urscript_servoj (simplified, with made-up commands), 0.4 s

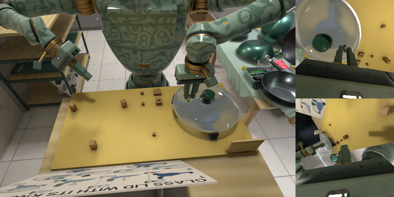R joints 78 80 -66 137 -93 58 -128, 405 -181 156, 21 68 -70, -20 -67 -71, 0. L joints 129 42 -119 121 127 -85 104, 442 183 116, 0 1 -100, 14 -99 -1, 14. Torso joints 234. Base. Camera 885 71 573, -67 -5 -74, -6 100 -2
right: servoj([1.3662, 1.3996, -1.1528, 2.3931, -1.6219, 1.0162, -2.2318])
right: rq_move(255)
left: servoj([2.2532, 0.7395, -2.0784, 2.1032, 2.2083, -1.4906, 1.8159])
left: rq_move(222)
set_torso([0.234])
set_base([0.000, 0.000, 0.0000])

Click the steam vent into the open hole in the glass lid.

right: rq_move(254)
left: servoj([2.2303, 0.7381, -2.0843, 2.1055, 2.1746, -1.4730, 1.8206])
left: rq_move(254)
set_base([0.000, 0.000, 0.0002])
